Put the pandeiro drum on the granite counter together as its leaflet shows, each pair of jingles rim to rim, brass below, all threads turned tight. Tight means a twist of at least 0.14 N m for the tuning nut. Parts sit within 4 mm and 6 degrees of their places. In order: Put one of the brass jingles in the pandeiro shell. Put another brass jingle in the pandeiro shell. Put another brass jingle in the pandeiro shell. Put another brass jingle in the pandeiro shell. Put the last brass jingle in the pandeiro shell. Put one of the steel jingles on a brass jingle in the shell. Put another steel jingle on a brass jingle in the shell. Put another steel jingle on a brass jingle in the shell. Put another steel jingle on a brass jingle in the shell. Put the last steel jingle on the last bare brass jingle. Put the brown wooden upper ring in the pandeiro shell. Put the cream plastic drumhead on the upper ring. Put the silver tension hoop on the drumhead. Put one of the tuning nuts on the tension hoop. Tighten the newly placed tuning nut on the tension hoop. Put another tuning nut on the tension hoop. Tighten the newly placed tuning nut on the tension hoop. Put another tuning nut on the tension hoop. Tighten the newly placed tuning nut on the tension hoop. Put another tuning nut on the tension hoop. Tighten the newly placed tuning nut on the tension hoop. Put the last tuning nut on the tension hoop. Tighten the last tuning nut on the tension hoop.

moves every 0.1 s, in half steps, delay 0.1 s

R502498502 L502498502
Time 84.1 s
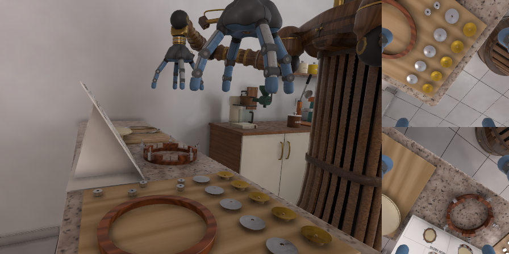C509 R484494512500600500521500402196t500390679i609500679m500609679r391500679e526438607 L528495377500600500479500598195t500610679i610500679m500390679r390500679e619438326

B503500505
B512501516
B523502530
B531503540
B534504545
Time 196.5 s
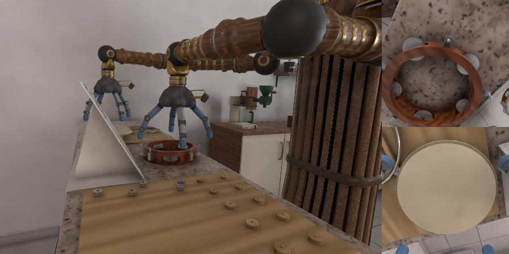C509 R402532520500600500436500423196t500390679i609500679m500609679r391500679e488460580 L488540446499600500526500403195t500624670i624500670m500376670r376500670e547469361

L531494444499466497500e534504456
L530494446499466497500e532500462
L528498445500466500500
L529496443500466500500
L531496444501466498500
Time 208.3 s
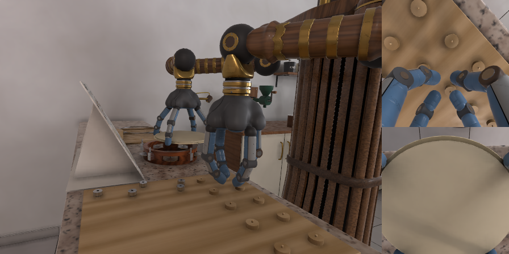C509 R492542464500600500462500407196t500383675i616499675m500615676r384500675e484468567 L524546373500600500593500538028t500524679i524500679m500476679r477500679e611476316

R486496496
R472496490
R463498486
R461500485t500509503i481502507m499483506
R470502489
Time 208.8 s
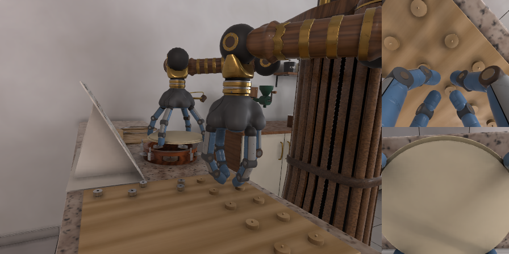C509 R486542461501600500462500407196t500383675i616499675m500615676r384500675e483468566 L524546373500600500593500538028t500524679i524500679m500476679r477500679e611476316

R481506494
R491510496
R498514499e499504493
R502516501
R501516503
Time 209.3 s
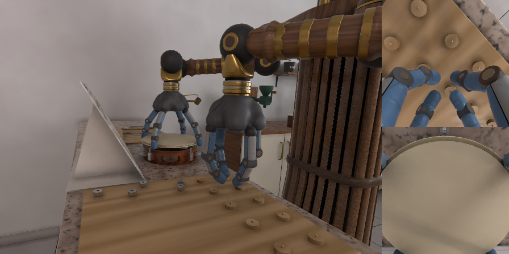C509 R481545459501600500462500407196t500384675i616500676m500615676r384499675e483469563 L524546373500600500593500538028t500524679i524500679m500476679r477500679e611476316

R503516503
R504512502
R502508501
R501506503
R501506503
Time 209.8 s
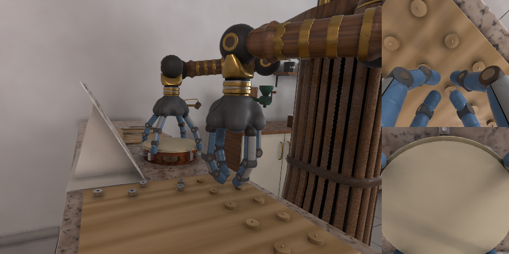C509 R482549459501600500462500407196t500384675i616500676m500615676r384499675e483472563 L524546373500600500593500538028t500524679i524500679m500476679r477500679e611476316

R502504501i481500506m501483506r519502507
R502502501
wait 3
Rt500504502i491500504m500492504r510500504
R502500501t500501500i500500501m499500500r500499500
R502496501t500499499i501500499m500501499r499500499
R501490503t500498499i501500499m500501499r498500499
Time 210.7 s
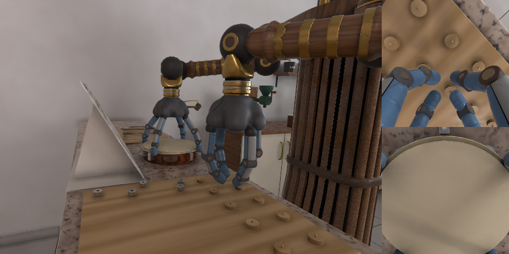C509 R482550459500600500462500407196t500383675i617499675m500616676r384500675e483473563 L524546373500600500593500538028t500524679i524500679m500476679r477500679e611476316

R501480503t500498498i501500498m500502498r498500498
R500472504t500497498i502500498m500503498r497500498
R494462515502502501500t500492494i509500493m500509493r491500493e499476506
R486460531502506501500t500488491i513500491m500512491r488500491e504472521
R475472557500510500500t500491493e514482552
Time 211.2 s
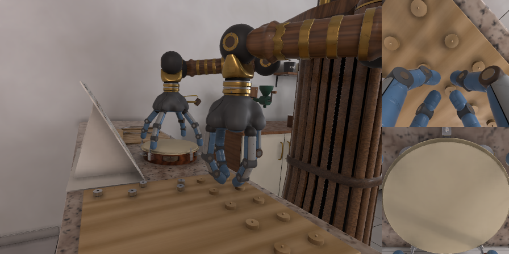C509 R481544461500600500462500408196t500378671i620499672m500620672r379500672e483469565 L524546373500600500593500538028t500524679i524500679m500476679r477500679e611476316

R462486582498512499500e524494569
R456496592498514499500e530504576
R456498592500514500500e532504573
R456500590502512501500e531498564
R455498589502512501500e534498563
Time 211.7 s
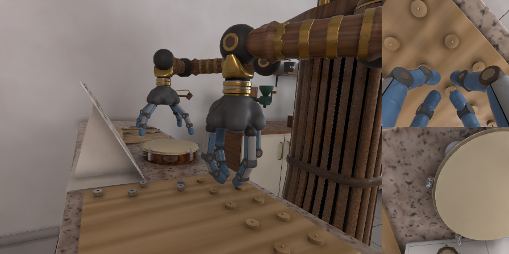C509 R471540482500600499451500413196t500369664i631499665m500629665r370500665e490467584 L524546374500600500593500538028t500524679i524500679m500476679r477500679e611476316

R456498590500514500500e534498558
R458498591500514500500e536498557
R456498590502514501500e532500547
R454498591502514501500e533496545
R456502590502512501500e534500543
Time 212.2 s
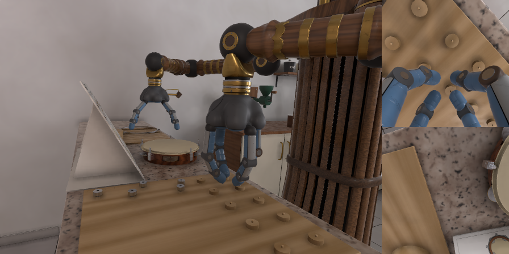C509 R458540507500600500441500420196t500369664i631499665m500629665r370500665e501466602 L524545374500600500593500538028t500524679i524500679m500476679r477500679e611476316

R456496590502512501500e529496534
R459500589502514501500e528498532
R457500588502514501500e527502529
R457500588500514500500e526502526
R457504588500512500500e520504520
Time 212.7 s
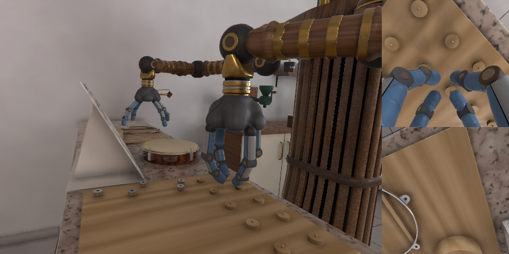C509 R445540532500600500431500428196t500369664i631499665m500629665r370500665e511465613 L524545374500600500593500538028t500524679i524500679m500476679r477500679e611476316

R456506590501512503500e517506516
R457508588501514503500e512502512
R461510585502514501500
R463512580502514501500
R468510569501514503500
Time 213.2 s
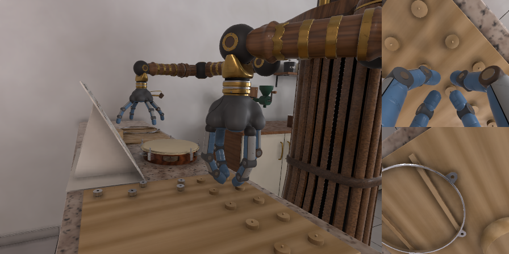C509 R432543557501600499422500437196t500369664i631499665m500629665r370500665e516467619 L524546374500600500593500538028t500524679i524500679m500476679r477500679e611477316

R474508554501512503500e500500500
R481504538504510502500e497498497
R490502522502508501500e495500496
R496500509e497500497
Re497504497
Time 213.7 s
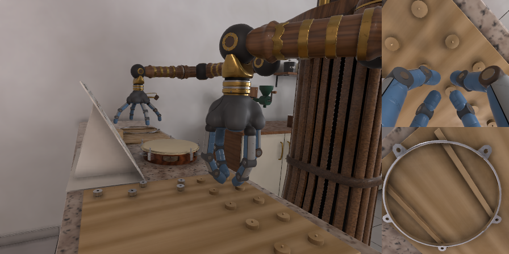C509 R425546571501600499416500446196t500369664i631499665m500629665r370500665e518468620 L524546374500600500593500538028t500524679i524500679m500476679r477500679e611477316

hold
hold
R503496499
hold
R503498497
hold
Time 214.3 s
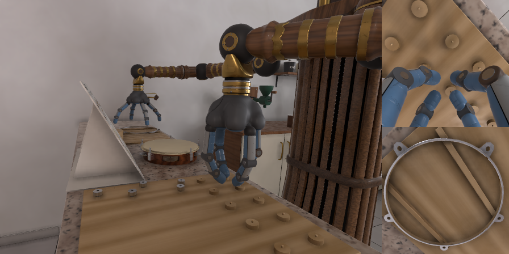C509 R425546571501600500416500446196t500369664i631499665m500629665r370500665e518468620 L524546374500600500593500538028t500524679i524500679m500476679r477500679e611477316

R503496497
hold
hold
hold
R504510502t500501501i498501501m500498501r502500501
R507522505t500504503i494501504m500494504r506500504
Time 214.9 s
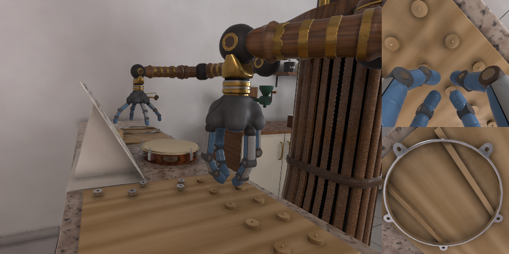C509 R425546571501600500416500446196t500369664i631499665m500629665r370500665e518468620 L524546374500600500593500538028t500524679i524500679m500476679r477500679e611477316

R507528505t500501501i498500501m500499501r501500501
R504526502t500504503i494500504m500494504r506500504
R503526499t500500501i501500499m500502499r498500499
R503522499
R503514499t500499499e494506493
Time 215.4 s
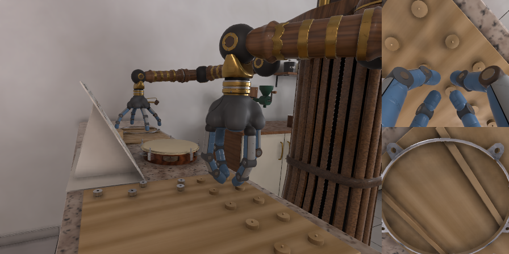C509 R426553572501600500416500446196t500373667i626500668m500625669r375500668e518473620 L524546374500600500593500538028t500524679i524500679m500476679r477500679e611477316

R503508499e497498497
R503504499e497500497
hold
hold
hold
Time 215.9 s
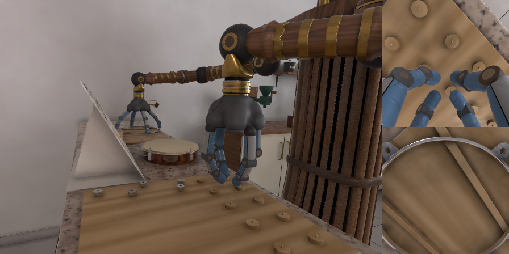C509 R426556572500600500416500446196t500372666i628500666m500628667r372500667e518473620 L524545374500600500593500538028t500524679i524500679m500476679r477500679e611476316

Rt500502502i497500502m500497502r503500502
Rt500504504i495500504m500495504r505500504
Rt500504504r505500504
Rt500505504i496500504m500496504r505500504
Rt500505504i495500504m500495504r506500504
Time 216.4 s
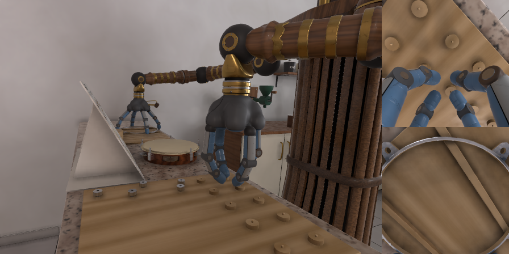C509 R426556572500600500416500446196t500376670i624500670m500623670r376500670e518473620 L524546374500600500593500538028t500524679i524500679m500476679r477500679e611476316

Rt500505503i495500504m500494504r506500504
Rt500504503i493500504m500493504r506500504
Rt500504502i493500504m500493504r505500503
Rt500504502i493500503m500499500r501500500
Rt500500499i499500501m500498501r502500501
Rt500503501i493500503m500492503r509500504
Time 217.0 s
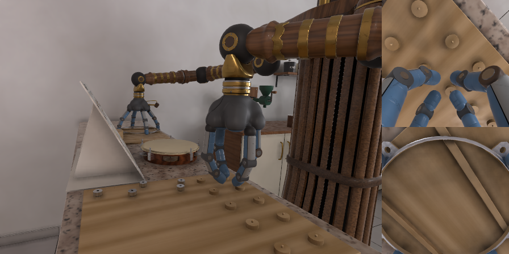C509 R426556572500600500416500446196t500382674i617500675m500618674r382500674e518473620 L524546374500600500593500538028t500524679i524500679m500476679r477500679e611476316

Rt500507503i487500505m500485506r516500506
R503496499t500511504i481500506m500481507r519501507
R503490499i482500506
R503480497
R505462493
R508450486
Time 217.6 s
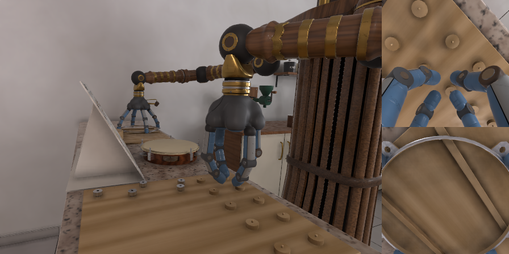C509 R426554572501600500416500446196t500383675i616500675m500615676r384499675e518473620 L524546374500600500593500538028t500524679i524500679m500476679r477500679e611476316

R521450461
R535460435e492476494
R543468416
R546472409500500500500
R548480405e476496479
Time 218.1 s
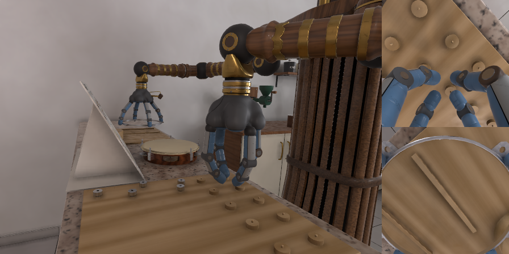C509 R434543556500600500416500446196t500383674i616500675m500615676r384499675e517467620 L524546374500600500593500538028t500524679i524500679m500476679r477500679e611476316

R550484406e472490475
R550488406e471498472
R550490406e465500465
R548494405e464502463
R550500404e463508460
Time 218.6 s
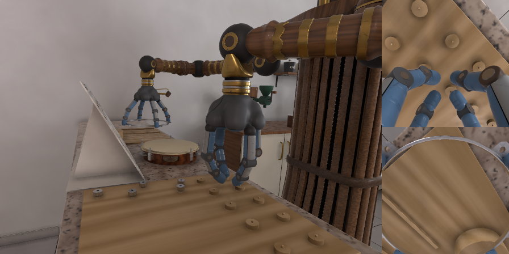C509 R447540530500600501416500446196t500383674i616500675m500615676r384499675e511465614 L524546374500600500593500538028t500524679i524500679m500476679r477500679e611476316

R549496403e458502451
R550500406e459508449
R550496406e456506441
R550498406e455506437
R550498406498500499500e457508433
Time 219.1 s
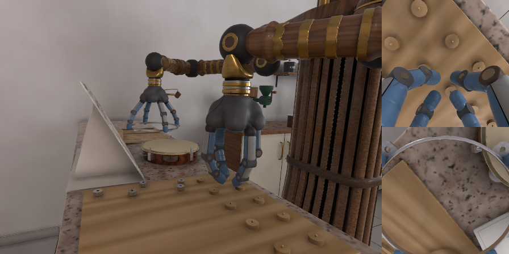C509 R460540503500600501416500446196t500383674i616500675m500615676r384499675e500465601 L524546374500600500593500538028t500524679i524500679m500476679r477500679e611477316

R547498407e458506427
R550504406e459508428
R550504406t500510504m499484506e461510424
R548502410500500500500e463510419
R546504415e468508418
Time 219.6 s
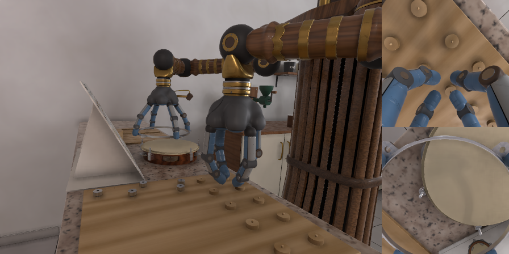C509 R473541477500600500415500447196t500383675i616500675m500616676r384499675e489467582 L524546374500600500593500538028t500524679i524500679m500476679r477500679e611477316

R538506427e476512431
R531504444e483512444
R521500461e488506458
R515500476e492502473
R509498489
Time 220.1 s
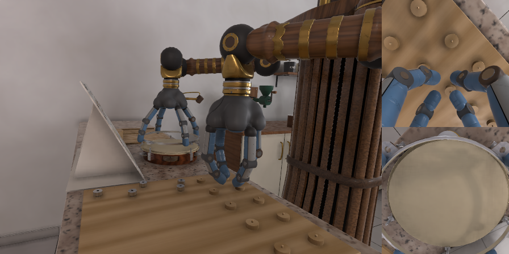C509 R481542460500600501415501447196t500383675i616500675m500616676r384500675e483468564 L524546373500600500593500538028t500524679i524500679m500476679r477500679e611477316

hold
hold
hold
hold
hold
R500500504
